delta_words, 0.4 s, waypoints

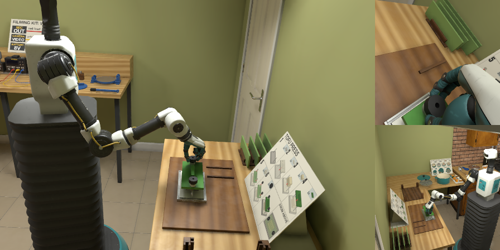R 68 706 1191, 0 100 1, 87 0 49, 28, tips 15 24 124, 24 67 125, 6 68 126, -10 40 57, -21 40 52. Base. Camera 816, 3 42 91, 100 -6 0

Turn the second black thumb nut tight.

R left 1 down 2 tipnear 1 cw 52 close 14t503522493i498489497m500487495r499503499l500500500 B500500500
